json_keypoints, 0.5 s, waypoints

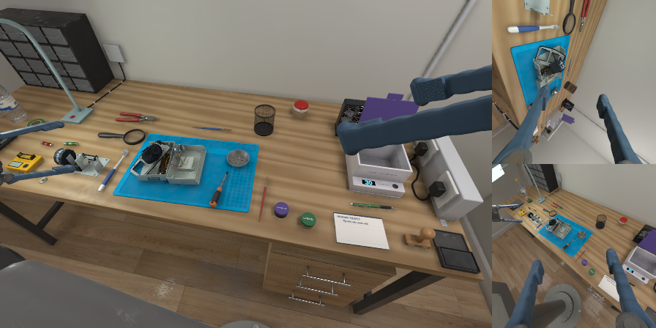R 346 -68 484, 44 59 -68, 81 -59 1, 124. L 345 569 240, 85 -31 -42, 48 15 86, 95. Camera 94 23 643, 63 19 -76, 29 -96 0
{"right": {"points": [293.1, -138.8, 565.3, 288.2, -25.7, 483.1, 404.2, -111.0, 484.9]}, "left": {"points": [242.9, 605.9, 290.4, 372.9, 577.8, 289.9, 317.9, 560.2, 190.5]}}

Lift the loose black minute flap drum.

{"right": {"points": [293.1, -138.7, 565.3, 288.2, -25.6, 483.1, 404.2, -110.9, 484.9]}, "left": {"points": [298.2, 603.2, 255.7, 415.2, 543.4, 245.5, 368.7, 567.9, 150.1]}}
